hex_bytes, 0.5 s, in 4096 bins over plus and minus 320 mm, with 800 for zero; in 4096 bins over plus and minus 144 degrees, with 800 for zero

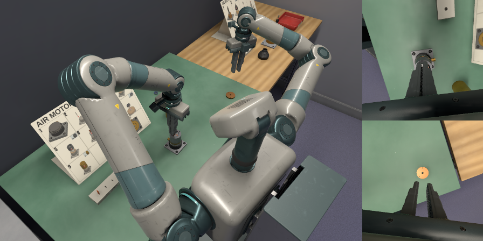R 272 766 1026, 0 100 0, 92 0 38, 19. L -29 820 681, 0 100 0, -81 0 59, 2. Camera 1802, 1 74 67, 100 -1 0

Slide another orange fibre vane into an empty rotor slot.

800800800800800800DA18027FF869800800800FF0
